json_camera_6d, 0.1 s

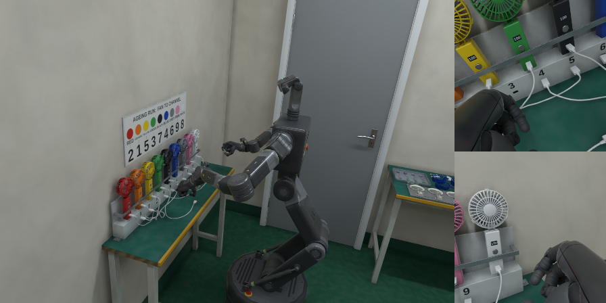R -29 8 2240, -78 60 14, -39 -66 64, 9, tips 17 30 106, 18 64 108, 7 43 74, -10 40 66, -21 39 59. L -214 237 1786, 0 79 62, 96 16 -21, 12, tips 18 -28 107, 17 -66 108, 6 -44 74, -10 -40 66, -22 -39 60. Base. Camera 1023, 7 -92 -38
{"right": {"position": [-0.029, 0.008, 2.240], "rotation": [-0.478, -0.446, -0.757, -0.394, -0.661, 0.639], "gripper": 0.009, "thumb": [0.017, 0.030, 0.106], "index": [0.018, 0.064, 0.108], "middle": [0.007, 0.043, 0.074], "ring": [-0.010, 0.040, 0.066], "little": [-0.021, 0.039, 0.059]}, "left": {"position": [-0.214, 0.237, 1.786], "rotation": [0.264, -0.594, 0.760, 0.965, 0.159, -0.210], "gripper": 0.012, "thumb": [0.018, -0.028, 0.107], "index": [0.017, -0.066, 0.108], "middle": [0.006, -0.044, 0.074], "ring": [-0.010, -0.040, 0.066], "little": [-0.022, -0.039, 0.060]}, "base": [0.000, 0.000, 0.000]}

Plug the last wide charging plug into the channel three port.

{"right": {"position": [-0.030, 0.009, 2.240], "rotation": [-0.479, -0.444, -0.757, -0.394, -0.662, 0.638], "gripper": 0.009, "thumb": [0.018, 0.030, 0.106], "index": [0.017, 0.064, 0.108], "middle": [0.006, 0.043, 0.074], "ring": [-0.010, 0.041, 0.066], "little": [-0.021, 0.039, 0.058]}, "left": {"position": [-0.215, 0.237, 1.786], "rotation": [0.264, -0.596, 0.759, 0.965, 0.159, -0.210], "gripper": 0.012, "thumb": [0.018, -0.027, 0.107], "index": [0.017, -0.066, 0.108], "middle": [0.006, -0.044, 0.074], "ring": [-0.010, -0.040, 0.066], "little": [-0.021, -0.039, 0.059]}, "base": [-0.001, -0.036, 0.000]}
